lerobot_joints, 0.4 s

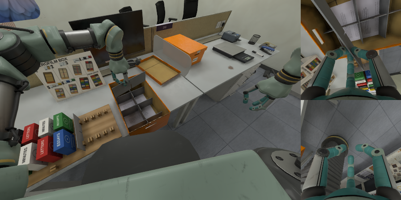R joints 56 101 -53 112 -119 112 -53, 291 -545 230, -2 1 -100, -86 -50 1, 28, tips 0 -22 147, 19 11 147, -19 11 147. L joints 104 17 -102 82 -106 102 -115, 537 58 239, -3 0 -100, -84 -54 2, 0, tips 0 9 147, 5 -5 146, -6 -4 146. Torso joints 347. Base. Head -10 52. Camera 98 -16 625, 60 -10 -79, -17 -98 0
{"right_j1.pos": 55.8, "right_j2.pos": 100.6, "right_j3.pos": -53.0, "right_j4.pos": 111.9, "right_j5.pos": -119.0, "right_j6.pos": 111.6, "right_j7.pos": -53.2, "right_grip.pos": 20, "right_thumb_x.pos": 0.0, "right_thumb_y.pos": -22.1, "right_thumb_z.pos": 146.8, "right_index_x.pos": 19.2, "right_index_y.pos": 10.9, "right_index_z.pos": 146.6, "right_middle_x.pos": -19.2, "right_middle_y.pos": 11.0, "right_middle_z.pos": 146.6, "left_j1.pos": 103.7, "left_j2.pos": 16.9, "left_j3.pos": -102.3, "left_j4.pos": 82.4, "left_j5.pos": -106.1, "left_j6.pos": 101.7, "left_j7.pos": -115.4, "left_grip.pos": 0, "left_thumb_x.pos": 0.0, "left_thumb_y.pos": 8.9, "left_thumb_z.pos": 146.6, "left_index_x.pos": 5.4, "left_index_y.pos": -4.5, "left_index_z.pos": 145.8, "left_middle_x.pos": -6.0, "left_middle_y.pos": -4.5, "left_middle_z.pos": 145.6, "t1.pos": 347.4, "forward.pos": 0.0, "left.pos": 0.0, "turn_left.pos": 0.0, "pan.pos": -10.0, "tilt.pos": 52.0}

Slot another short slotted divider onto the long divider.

{"right_j1.pos": 55.8, "right_j2.pos": 100.6, "right_j3.pos": -53.0, "right_j4.pos": 111.9, "right_j5.pos": -118.9, "right_j6.pos": 111.6, "right_j7.pos": -53.2, "right_grip.pos": 20, "right_thumb_x.pos": 0.0, "right_thumb_y.pos": -21.5, "right_thumb_z.pos": 146.8, "right_index_x.pos": 19.2, "right_index_y.pos": 11.0, "right_index_z.pos": 146.5, "right_middle_x.pos": -19.5, "right_middle_y.pos": 11.2, "right_middle_z.pos": 146.6, "left_j1.pos": 96.9, "left_j2.pos": 16.0, "left_j3.pos": -104.1, "left_j4.pos": 81.1, "left_j5.pos": -108.2, "left_j6.pos": 96.3, "left_j7.pos": -114.6, "left_grip.pos": 6, "left_thumb_x.pos": 0.0, "left_thumb_y.pos": -7.5, "left_thumb_z.pos": 137.2, "left_index_x.pos": -12.6, "left_index_y.pos": 7.5, "left_index_z.pos": 132.7, "left_middle_x.pos": 11.7, "left_middle_y.pos": 6.9, "left_middle_z.pos": 132.7, "t1.pos": 347.4, "forward.pos": 0.0, "left.pos": 0.0, "turn_left.pos": 0.0, "pan.pos": -10.0, "tilt.pos": 52.0}
